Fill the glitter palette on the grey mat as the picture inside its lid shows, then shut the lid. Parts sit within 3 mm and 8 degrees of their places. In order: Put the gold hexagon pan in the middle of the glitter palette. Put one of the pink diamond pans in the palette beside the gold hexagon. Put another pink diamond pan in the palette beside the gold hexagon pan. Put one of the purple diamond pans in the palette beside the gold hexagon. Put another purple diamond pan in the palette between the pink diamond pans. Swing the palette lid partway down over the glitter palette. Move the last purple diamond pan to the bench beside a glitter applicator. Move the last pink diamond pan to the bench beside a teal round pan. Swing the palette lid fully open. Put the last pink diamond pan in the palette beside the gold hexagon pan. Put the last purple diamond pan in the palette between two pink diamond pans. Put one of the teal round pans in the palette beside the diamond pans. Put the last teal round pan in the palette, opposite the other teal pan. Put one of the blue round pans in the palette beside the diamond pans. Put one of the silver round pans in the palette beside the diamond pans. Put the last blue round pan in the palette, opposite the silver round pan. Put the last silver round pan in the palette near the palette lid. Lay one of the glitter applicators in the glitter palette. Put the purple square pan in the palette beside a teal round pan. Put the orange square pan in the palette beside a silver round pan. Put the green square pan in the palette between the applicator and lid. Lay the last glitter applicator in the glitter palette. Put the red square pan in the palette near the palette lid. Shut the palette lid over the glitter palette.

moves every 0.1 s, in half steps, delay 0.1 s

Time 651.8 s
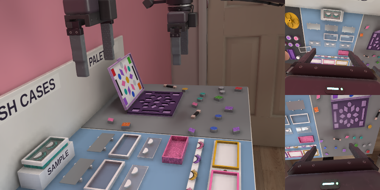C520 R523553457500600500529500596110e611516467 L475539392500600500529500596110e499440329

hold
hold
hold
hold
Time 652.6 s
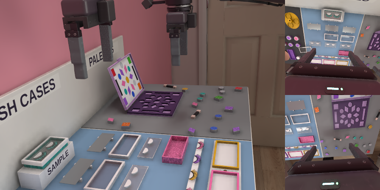C520 R522554456500600500529500596110e610516467 L474540391500600500529500596110e499441328

R502542500e496544499 L502542500e498544502
R500540502e496542499 L502540502e498544502
R502534502e496540499 L504532501e498538502
R504518499e496526499 L504518499e498522502
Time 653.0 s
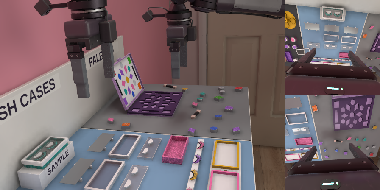C520 R522563456500600500529500596110e610525467 L474549391500600500529500596110e499449328

R504504499
hold
hold
L502500502
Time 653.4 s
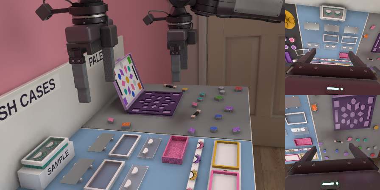C520 R522565456500600500529500596110e610528467 L474550391500600500528500596110e499452328

hold
R501498504498500502500
R494494517498500512500
R489484542497500527500
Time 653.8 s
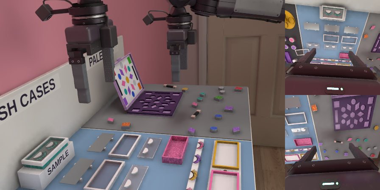C520 R521564457498600499529501596110e611528466 L474550391500600500528500596110e499452328

R489468572501502540500
R493454598508502547500
R503444611518502544500
R510444604523502535500
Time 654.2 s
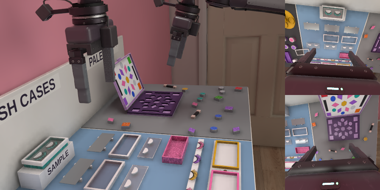C520 R519557474469595503528506596110e622525462 L475550391500600500529500596110e499452328

R510458573519500524500
R507480535510500513500
R503494510
hold
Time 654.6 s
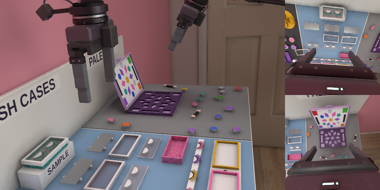C520 R521550487455588513528500596110e631522458 L474550391500600500529500596110e499452328

hold
hold
hold
hold
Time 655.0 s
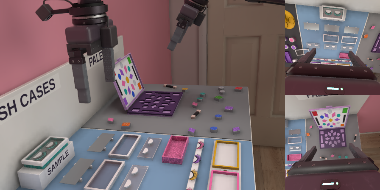C520 R521550487455588513528500596110e631522459 L474550391500600500529500596110e499452328

R504498499
hold
R504500499
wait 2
R508516513497504494460
R512536527496508488460
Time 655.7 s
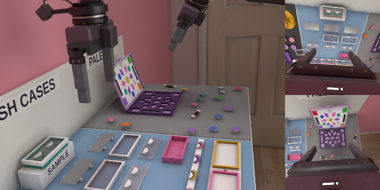C520 R521550486455588513528500596110e632521459 L474550391500600500528500596110e499452328

R516562542494510485460
R522582558491512481500
R526590561489514477500
R529590563489516477460
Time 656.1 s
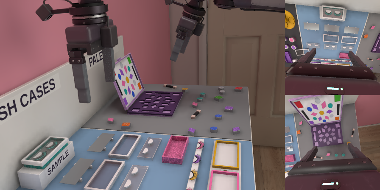C520 R524563495467594511535501594096e624523451 L474550391500600500529500596110e499452328

R527590565491516477460
R527588563491514477465
R524580559491514477500
R520566548491514479500
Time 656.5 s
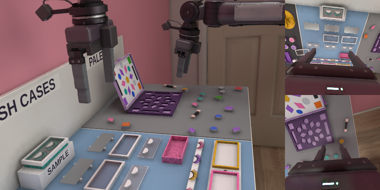C520 R529583509485599506545502589038e612527453 L474550391500600500529500596110e499452328

R514544532492512483500
R510524517494510487500
R505508507497504492500
hold
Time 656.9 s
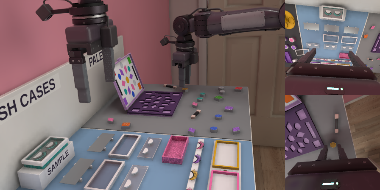C520 R532594517499600500554500584032e605528461 L474550391500600500529500596110e499452328

R502500500
hold
hold
R502506500500502500500
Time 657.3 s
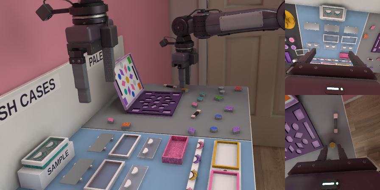C520 R532594517500600500554500584032e604528462 L474550391500600500528500596110e499452328

R502512500
R500514500
R500514500
R502508500
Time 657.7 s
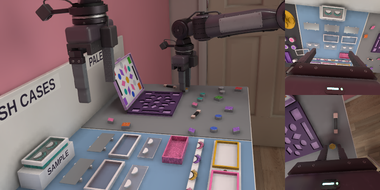C520 R532597517500600500554500584032e604528462 L474550391500600500528500596110e499452328

R502504500
R502502500
hold
hold
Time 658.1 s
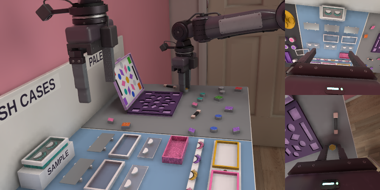C520 R532598517500600500554500584032e604528462 L474550391500600500529500596110e499452328

R502498500500500500484
hold
hold
hold
R502500500
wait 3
R497488496500496500500
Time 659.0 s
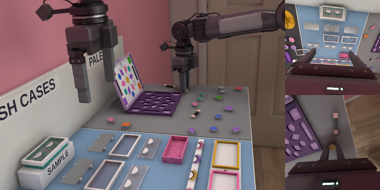C520 R532598517500600500554500584022e604528463 L474550391500600500529500596110e499452328

R490478489500492500500
R469474468500486500500
R446476445500484500500
R425484425500482500500
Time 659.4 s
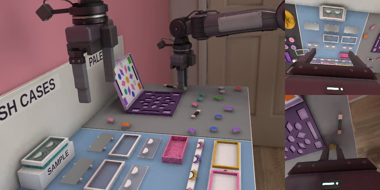C520 R529594514500600500549500587022e603528463 L474550391500600500528500596110e499452328

R416492418500482500500
R423498423500482502500
R435502434500482502500
R455504453498484500500
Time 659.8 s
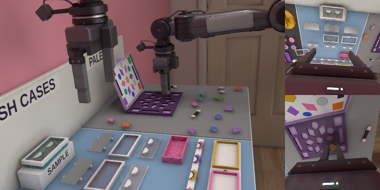C520 R512593497500600501537499593022e597528467 L474550391500600500528500596110e499452328

R476504473498488500500
R492502489
R500500498500498502500
hold
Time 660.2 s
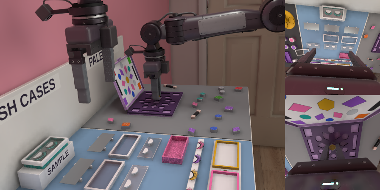C520 R505594490501600500529500596022e592528467 L474550391500600500529500596110e499452328

hold
R502506500
R502512500
R502512502
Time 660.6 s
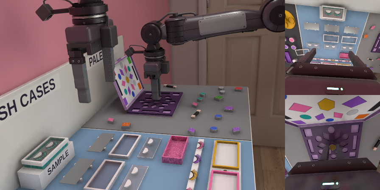C520 R505594490500600500528500596022e593528467 L474550391500600500528500596110e499452328

R502510502
R502508500
R502506500
hold
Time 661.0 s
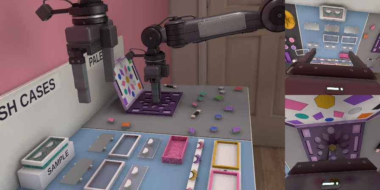C520 R505597490500600500528500596022e592528467 L474550391500600500529500596110e499452328

R502502500
hold
hold
R502500500500500500510
R502500500500500500506
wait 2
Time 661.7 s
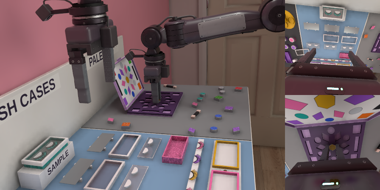C520 R505597490500600500528500596022e592528467 L474550391500600500529500596110e499452328

R502498502
hold
hold
R502498500
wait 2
R502488500
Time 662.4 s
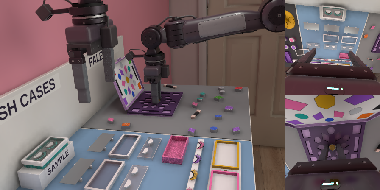C520 R505597490500600500528500596028e592528467 L474550391500600500529500596110e499452328

R506478499500504500500
R531480490500520500500
R560488478500536500500
R587490468500542500500
